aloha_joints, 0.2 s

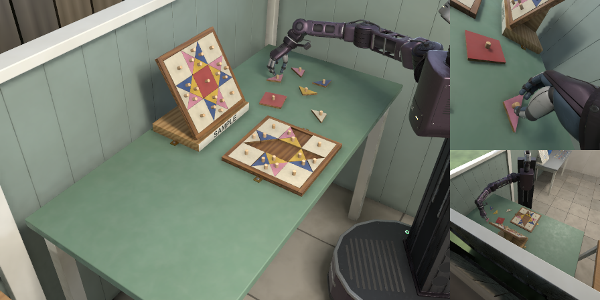R joints 70 65 -71 46 113 -59 -54, 539 -492 44, 0 0 -100, 91 42 0, 23, tips 13 22 104, 20 57 105, 5 57 105, -9 34 55, -18 34 49. Torso joints 588. Base. Camera 613 1253 1011, 6 -78 -63, -100 -9 1
[1.215, 1.127, -1.244, 0.809, 1.965, -1.036, -0.934, 0.28, 0.013, 0.022, 0.104, 0.020, 0.057, 0.105, 0.005, 0.057, 0.105, -0.009, 0.034, 0.055, -0.018, 0.034, 0.049, 0.588, 0.000, 0.000, 0.000]

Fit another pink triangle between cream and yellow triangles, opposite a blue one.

[1.212, 1.133, -1.243, 0.817, 1.966, -1.034, -0.932, 0.28, 0.013, 0.022, 0.104, 0.020, 0.057, 0.105, 0.005, 0.057, 0.104, -0.009, 0.034, 0.055, -0.018, 0.034, 0.048, 0.588, 0.000, 0.000, 0.000]
